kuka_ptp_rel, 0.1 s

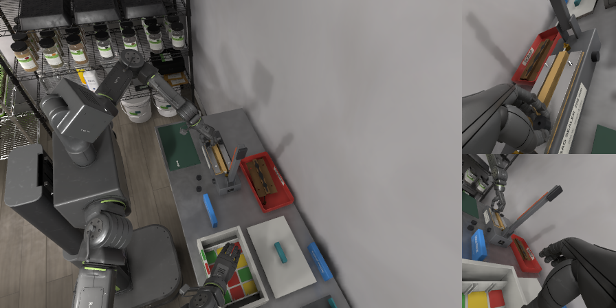R joints 119 118 -121 125 124 -47 -56, 365 -340 1042, 31 33 -89, 61 65 45, 81, tips 13 -11 103, 18 89 104, 3 89 105, -11 90 102, -24 88 86. L joints 105 61 -129 116 61 -31 37, 485 210 934, -1 1 -100, -83 56 2, 13, tips 10 -28 103, 24 -51 104, 5 -57 104, -8 -35 48, -18 -35 43. Torso joints 759. Base. Camera 233 -575 1978, 26 54 -80, 93 -35 7

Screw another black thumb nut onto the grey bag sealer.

R: PTP_REL {A1 -0.03, A2 -0.06, A3 0.32, A4 0.10, A5 -0.04, A6 -0.11, A7 0.33}
L: PTP_REL {A1 -5.09, A2 0.94, A3 7.01, A4 -3.22, A5 12.21, A6 -4.46, A7 -19.56}
L: GRIP(0.4)
L: SET_thumb({thumb_x 0.2, thumb_y 1.0, thumb_z 0.5})
SET_torso({t1 -1.6})
